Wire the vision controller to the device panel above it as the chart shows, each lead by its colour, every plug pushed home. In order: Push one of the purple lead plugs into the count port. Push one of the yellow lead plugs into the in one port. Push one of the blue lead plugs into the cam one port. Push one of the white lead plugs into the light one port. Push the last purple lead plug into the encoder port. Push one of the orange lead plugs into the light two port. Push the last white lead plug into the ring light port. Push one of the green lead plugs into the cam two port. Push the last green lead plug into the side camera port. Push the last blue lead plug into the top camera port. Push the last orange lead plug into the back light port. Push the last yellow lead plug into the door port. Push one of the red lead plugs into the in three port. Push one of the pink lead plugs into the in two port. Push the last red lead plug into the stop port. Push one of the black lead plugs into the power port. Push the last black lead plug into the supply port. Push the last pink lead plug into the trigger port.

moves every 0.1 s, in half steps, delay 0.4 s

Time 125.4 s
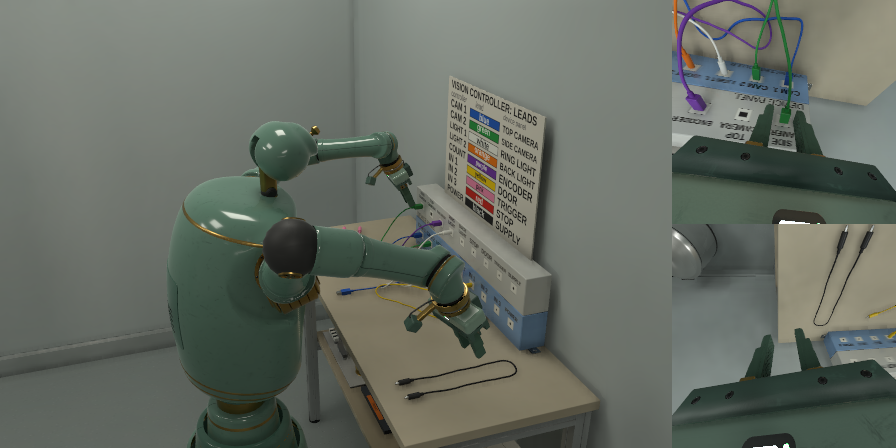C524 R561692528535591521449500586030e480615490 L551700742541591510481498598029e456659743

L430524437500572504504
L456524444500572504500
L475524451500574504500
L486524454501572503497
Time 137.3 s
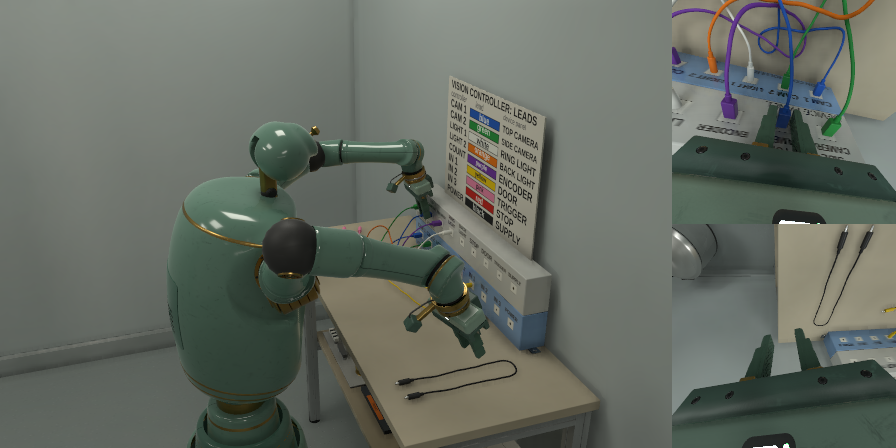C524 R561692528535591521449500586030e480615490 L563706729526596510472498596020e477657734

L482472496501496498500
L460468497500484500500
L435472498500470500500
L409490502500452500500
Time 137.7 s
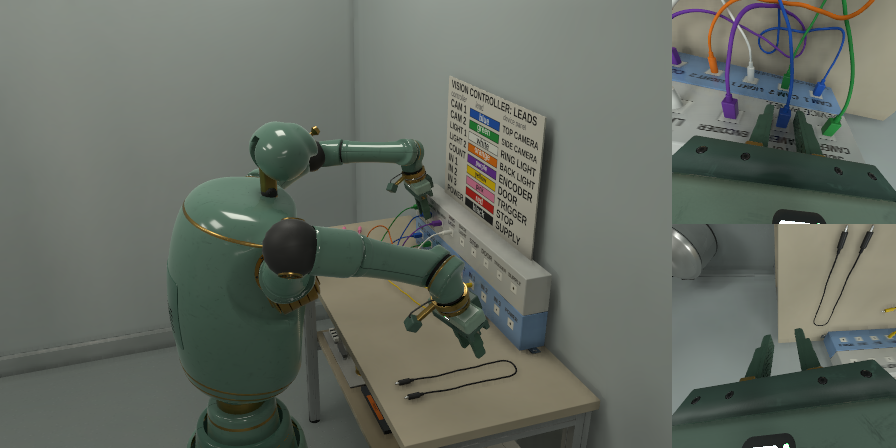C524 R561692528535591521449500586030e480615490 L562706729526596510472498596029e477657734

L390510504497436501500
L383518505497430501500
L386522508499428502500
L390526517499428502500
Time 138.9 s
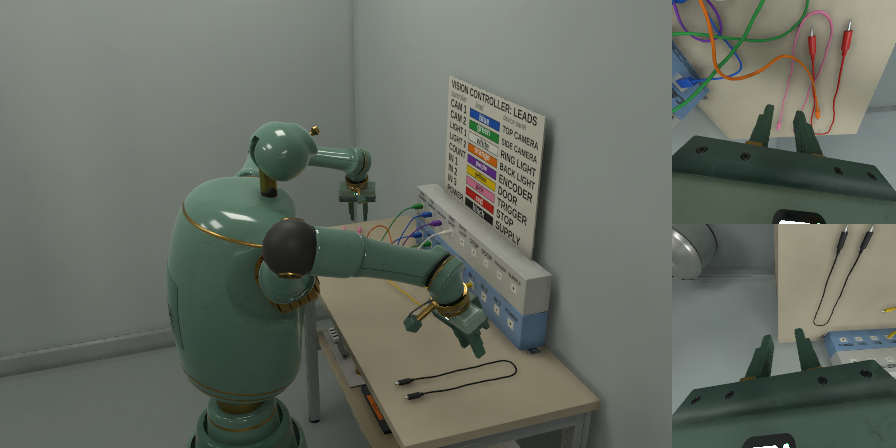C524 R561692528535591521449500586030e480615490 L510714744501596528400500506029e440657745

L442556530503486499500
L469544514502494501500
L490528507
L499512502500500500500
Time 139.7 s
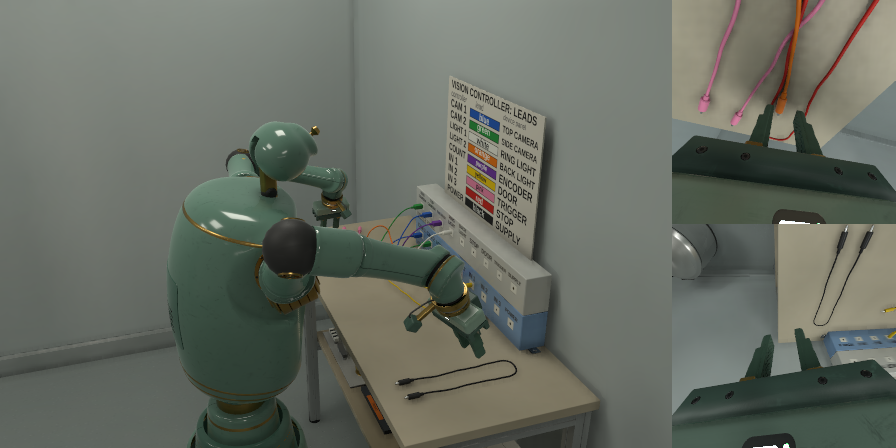C524 R561692528535591521449500586030e480615490 L487736764490596527406500466029e423665743

L503508499500502500496
L504518500498504499495
L502520501
L498516499
L495510497
L490502498
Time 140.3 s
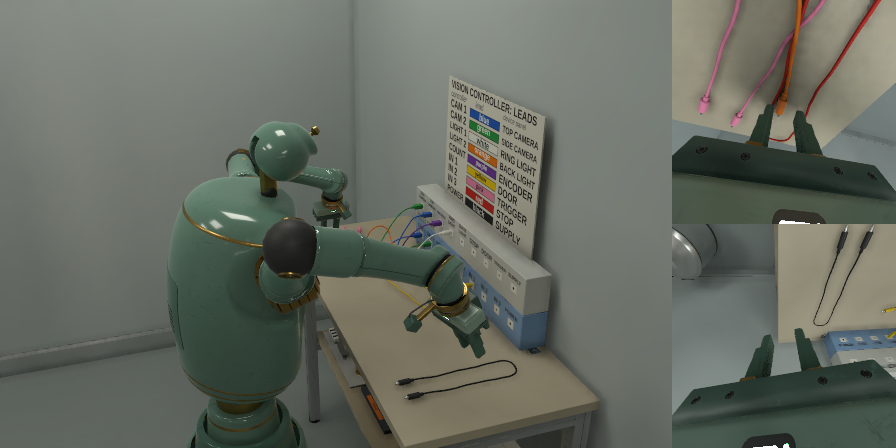C524 R561692528535591521449500586030e480615490 L488737764490596527406500467025e423665743

L486500496
L486500496
L490504498
L496506498
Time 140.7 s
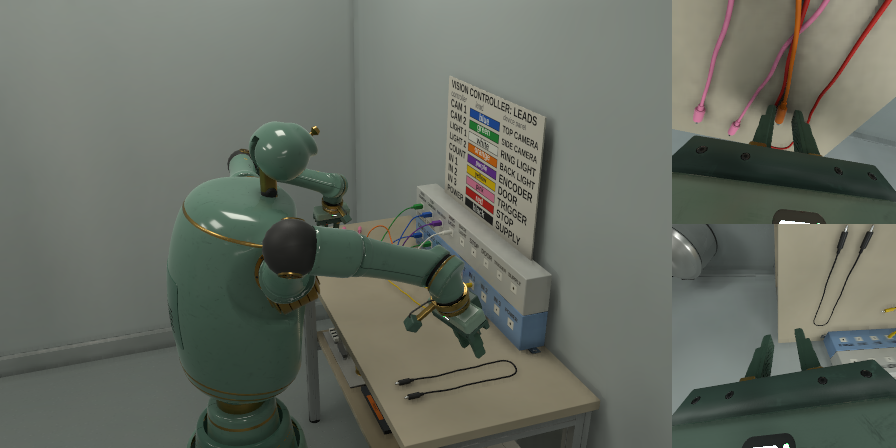C524 R561692528535591521449500586030e480615490 L488740764491596526405500468024e424665743

L500506500
L500506500
hold
hold
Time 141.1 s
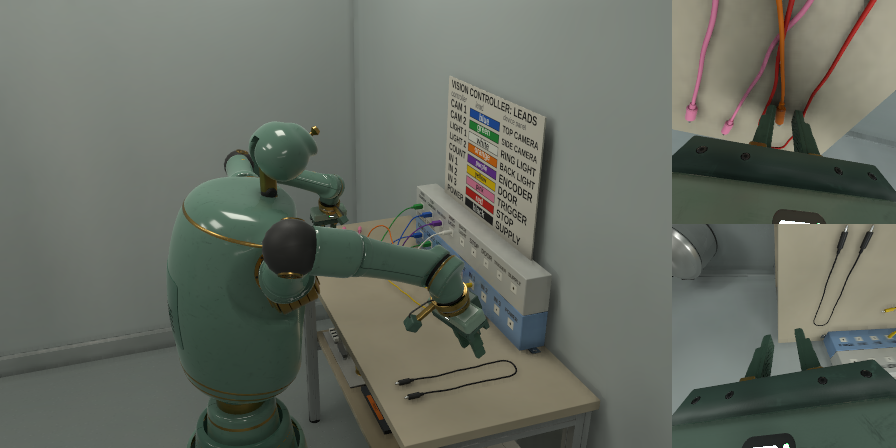C524 R561692528535591521449500586030e480615490 L485741763491596526405500468024e421666743

L500500500500500500476
hold
hold
hold
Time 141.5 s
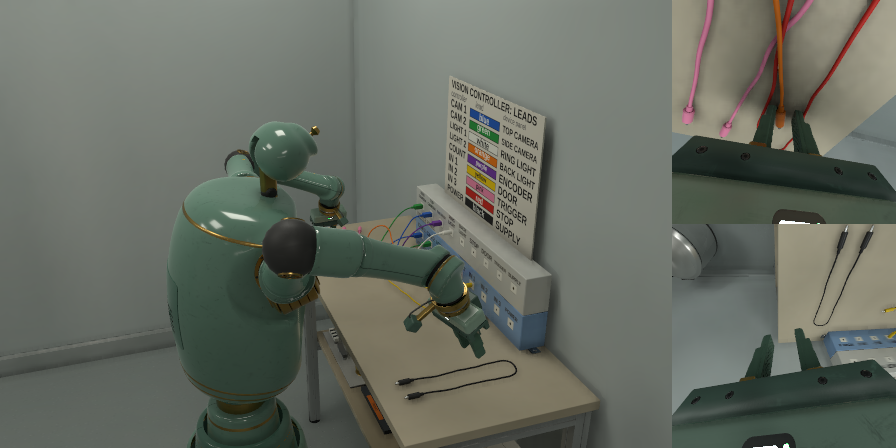C524 R561692528535591521449500586030e480615490 L485742763491596526405500468024e422666743

hold
hold
L501488498
L503472495
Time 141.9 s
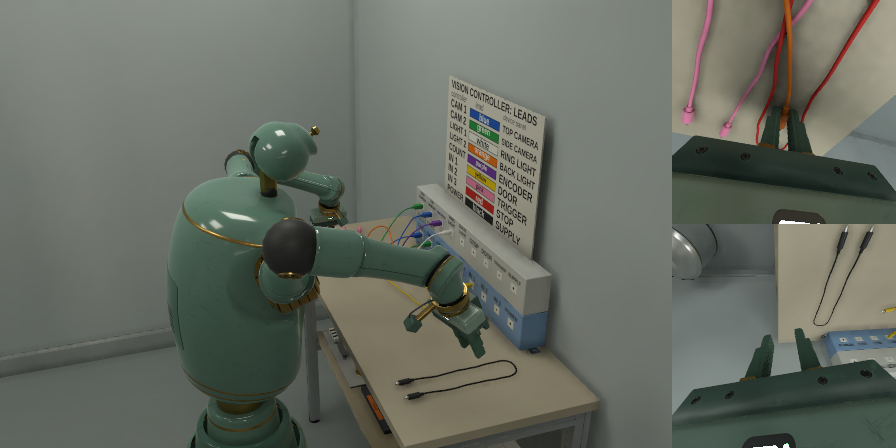C524 R561692528535591521449500586030e480615490 L485742763491596526405500468012e422666743

L503444488500504500500
L508416484500508500500
L514392480500516500500
L518378475499524502500
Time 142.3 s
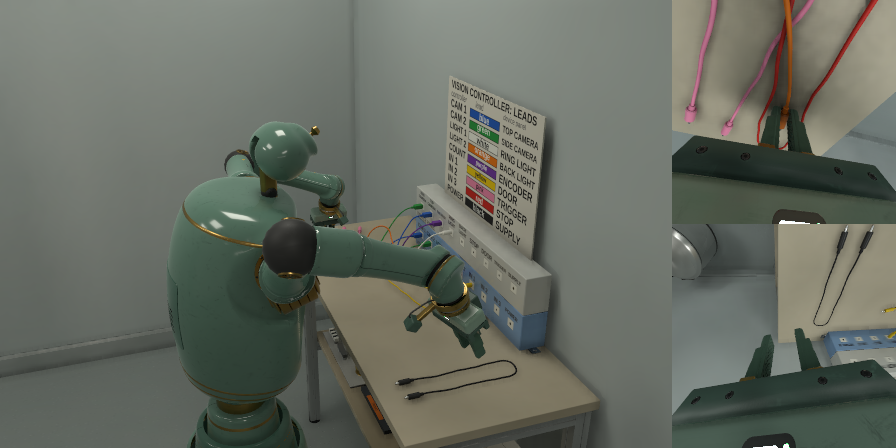C524 R561692528535591521449500586030e480615490 L485740763491596526405500468012e421666743

L525376470499528502500
L536386461499534502500
L552416445499542502500
Re498500499 L570448427500550500500e560470508
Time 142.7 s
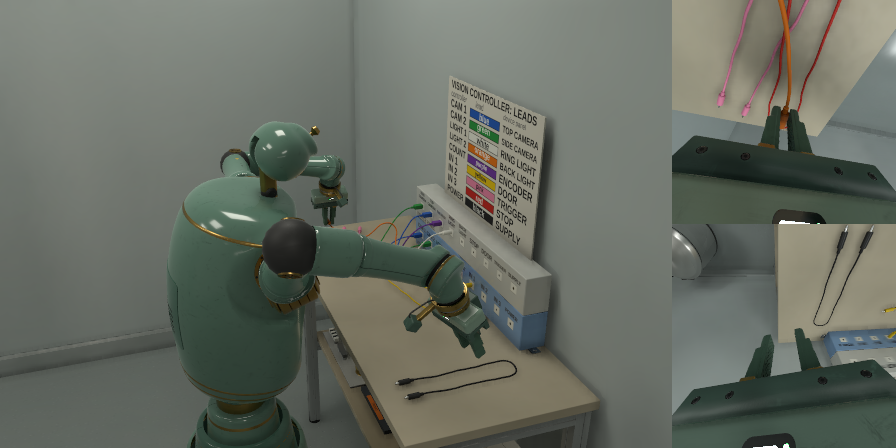C524 R561692528535591521449500586030e480615490 L488720759494596527403501477012e419665742

L584476409500556500500
L593490400500560500500
L596498395500564500500
L596500395499564497500
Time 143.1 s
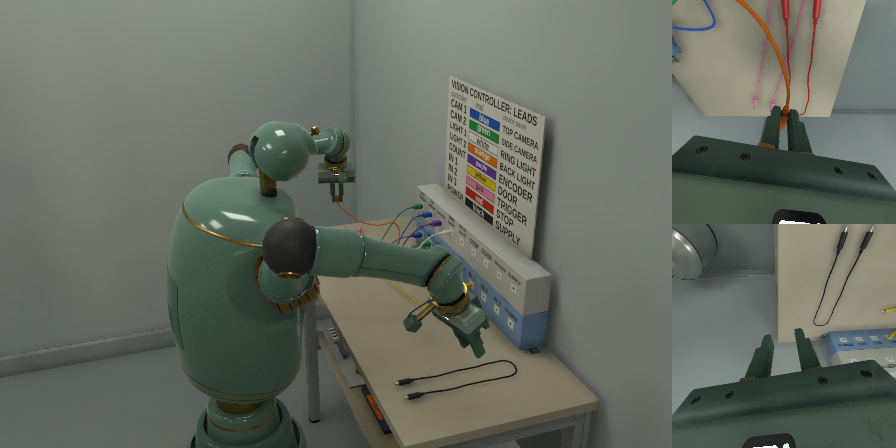C524 R561692528535591521449500586030e480615490 L497699749501596527400500505012e425661744

L596500395499564497500
L597500395498562499500
L598500394498560499500
L598502394499558497500
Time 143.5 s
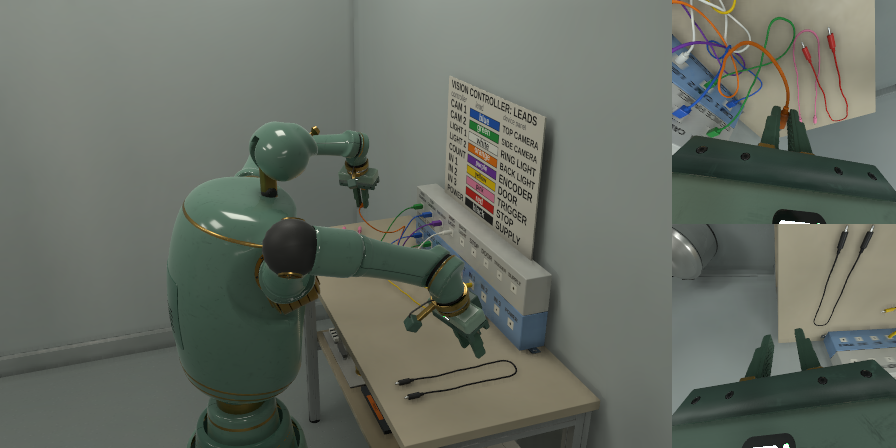C524 R561692528535591521449500586030e480615490 L518697728513596525413499548012e443654744

L596508395499550497500
L595516396499540497500
L594524403499528497500
L590528412496518498500
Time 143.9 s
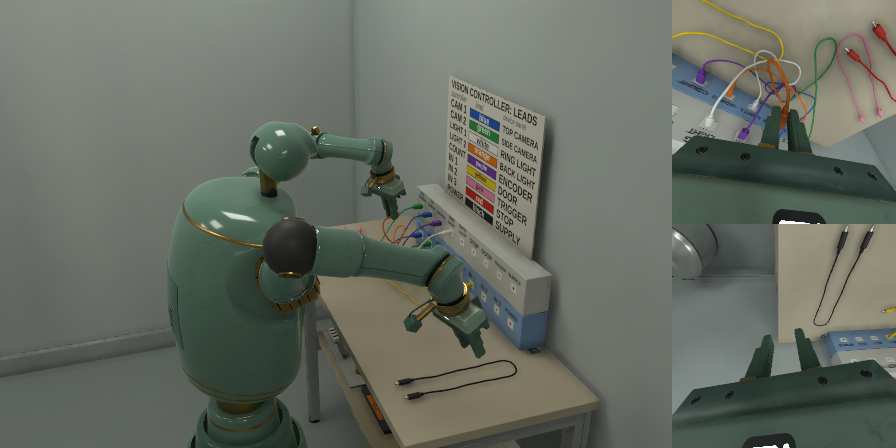C524 R561692528535591521449500586030e480615490 L539697705521596516443499582012e465651739

L582528437497512496500
L570524464499508497500
L549518485
L529512498
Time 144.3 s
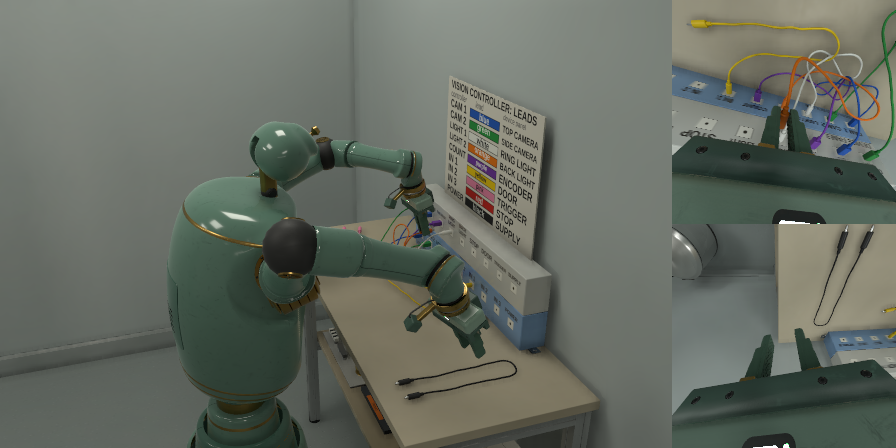C524 R561692528535591521449500586030e480615490 L559701684525596510467499594012e488653726

L514506504
hold
hold
hold
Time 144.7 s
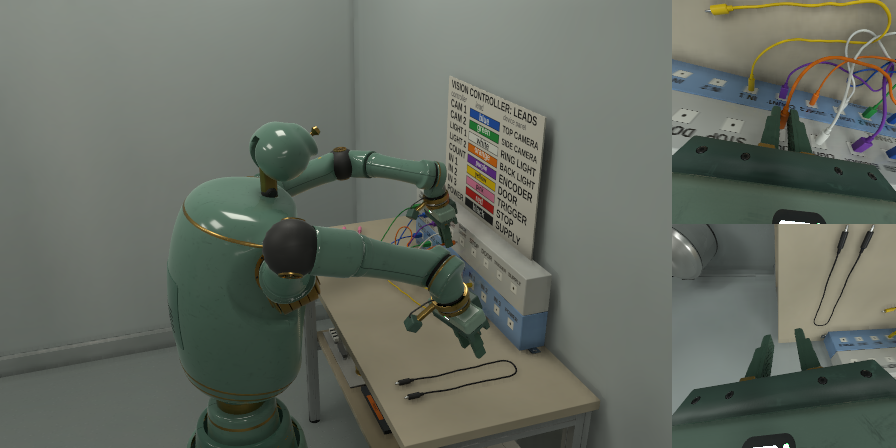C524 R561692528535591521449500586030e480615490 L573706677525596508471500596012e499657715

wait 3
L500498500500502500500
L503498499502506501500
L504498500501506503500
L505498503
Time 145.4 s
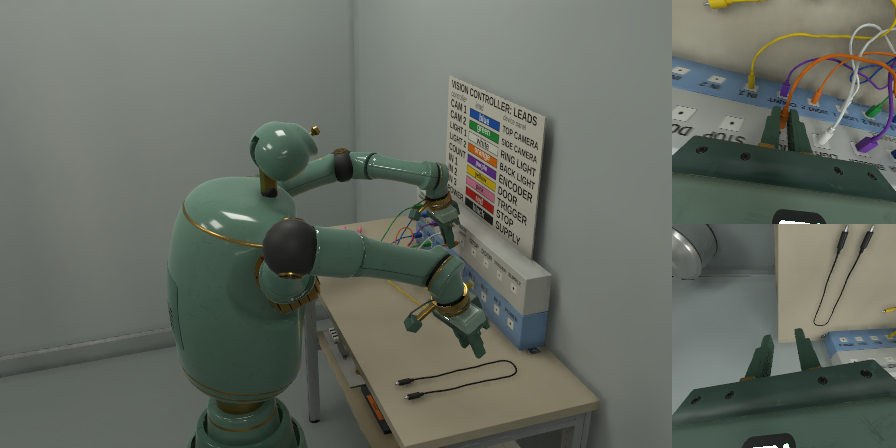C524 R561692528535591521449500586030e480615490 L574707677526596508471500596012e500658714

L507498503
L510498502
L510500502
L510500502501500498500
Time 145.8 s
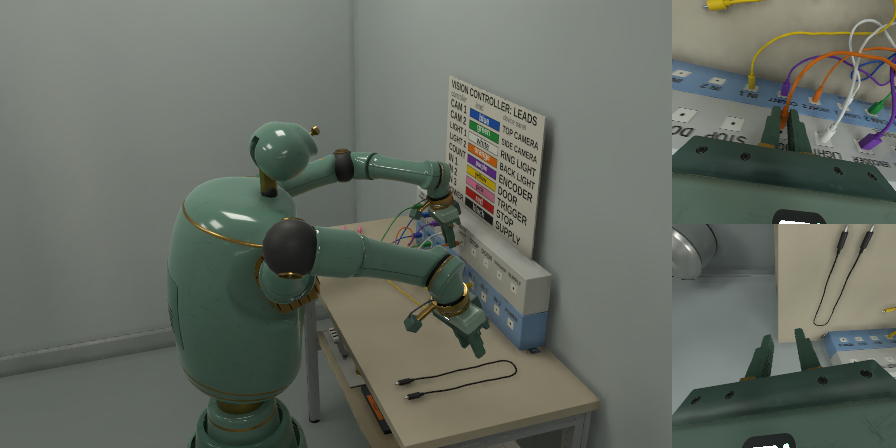C524 R561692528535591521449500586030e480615490 L575707677525597507474499597012e501658714

L512500503
L516500503
L518500504
L516500503
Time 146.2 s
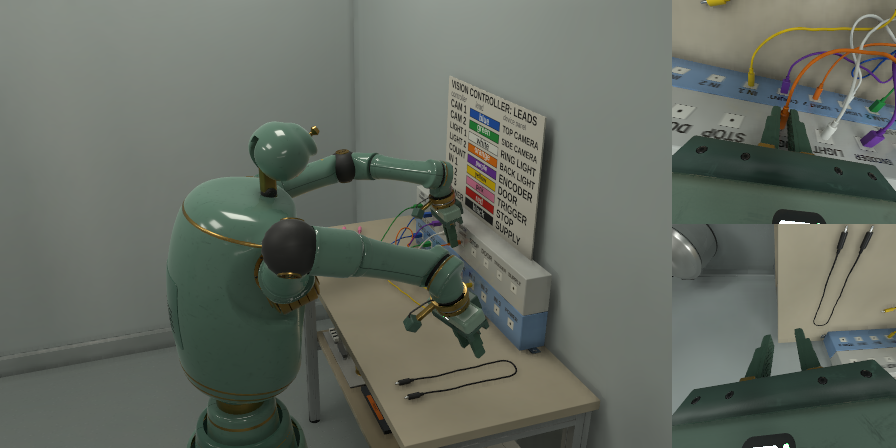C524 R561692528535591521449500586030e480615490 L576706678525597508474499597012e501658713

L502500501501500498500
hold
L503500499
hold
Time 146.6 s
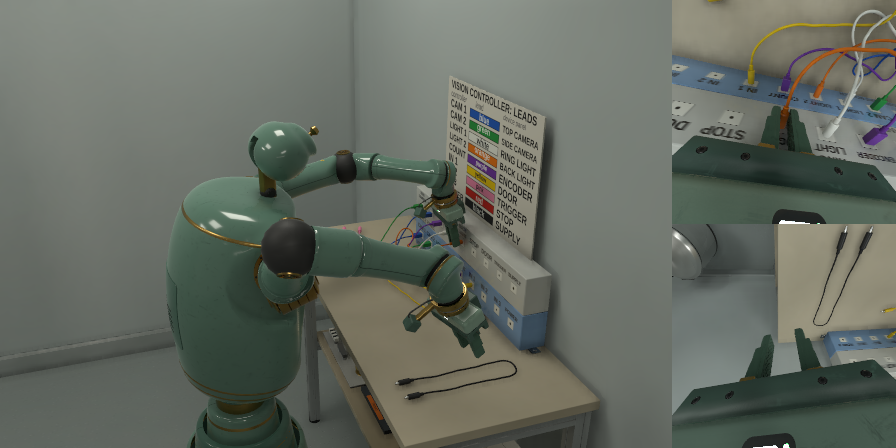C524 R561692528535591521449500586030e480615490 L577706678524597508474499597012e502658711

hold
hold
L500500500500500500500
hold
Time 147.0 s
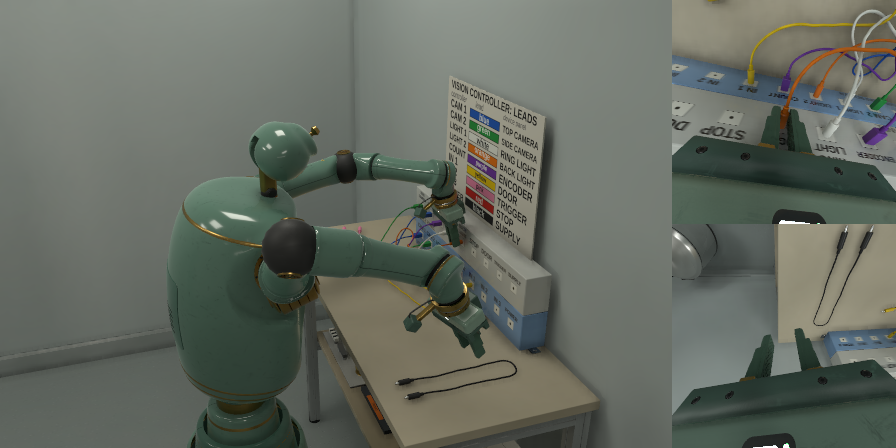C524 R561692528535591521449500586030e480615490 L577706678524597508474499596012e502658711

hold
hold
L500500500500500500514
hold
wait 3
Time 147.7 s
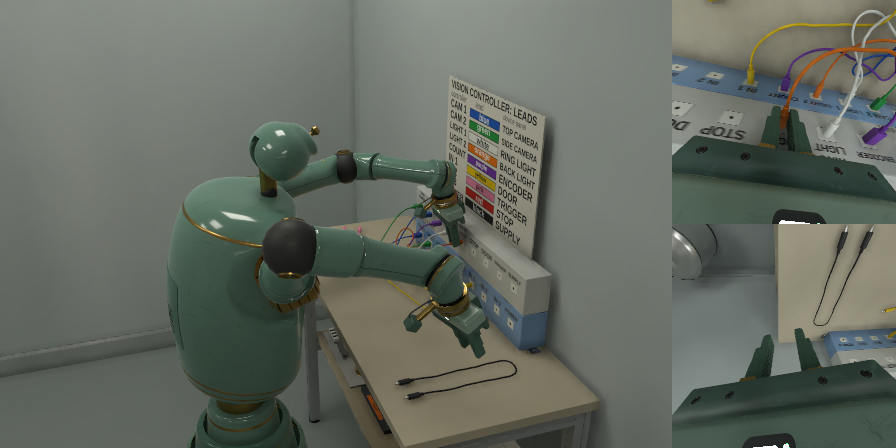C524 R561692528535591521449500586030e480615490 L577706678524597508474498596012e502658711

L496488498499500497500
L492474494499502497500
L481462475500508496500
L472458452501516494505
L468468427502532492500
